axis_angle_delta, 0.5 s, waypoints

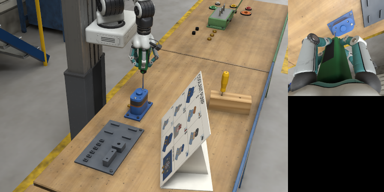R 306 -257 232, -1 0 -100, -100 -6 1, 37, tips 0 -32 145, 27 -8 146, 14 20 145, -13 20 144, -24 -8 145. Base. Camera 714 -1675 1020, -23 81 -55, 96 29 3

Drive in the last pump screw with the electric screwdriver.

position: -0.1 0.1 -0.5; rotation: 0.12 0.71 -0.69 0.7; gripper: 2.2; thumb: 0.0 2.5 -1.2; index: -3.5 1.0 -2.3; middle: -1.6 -2.9 -2.1; ring: 1.4 -2.8 -2.0; little: 3.5 0.9 -2.4
base: 0.0 0.0 0.0
